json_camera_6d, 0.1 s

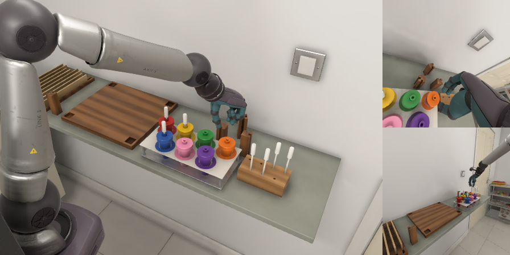R 95 -17 944, 0 77 63, 84 -35 42, 26, tips 15 27 124, 23 67 126, 7 67 125, -10 40 66, -21 39 59. Base. Camera 762, -1 -78 -63
{"arm": {"position": [0.095, -0.017, 0.944], "rotation": [-0.544, -0.530, 0.651, 0.839, -0.347, 0.419], "gripper": 0.026, "thumb": [0.015, 0.027, 0.124], "index": [0.023, 0.067, 0.126], "middle": [0.007, 0.067, 0.125], "ring": [-0.010, 0.040, 0.066], "little": [-0.021, 0.039, 0.059]}, "base": [0.000, 0.000, 0.000]}

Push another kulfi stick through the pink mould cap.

{"arm": {"position": [0.152, 0.011, 0.914], "rotation": [-0.476, -0.552, 0.685, 0.879, -0.310, 0.362], "gripper": 0.026, "thumb": [0.015, 0.026, 0.124], "index": [0.023, 0.067, 0.126], "middle": [0.007, 0.068, 0.126], "ring": [-0.010, 0.040, 0.066], "little": [-0.022, 0.039, 0.059]}, "base": [0.000, 0.000, 0.000]}
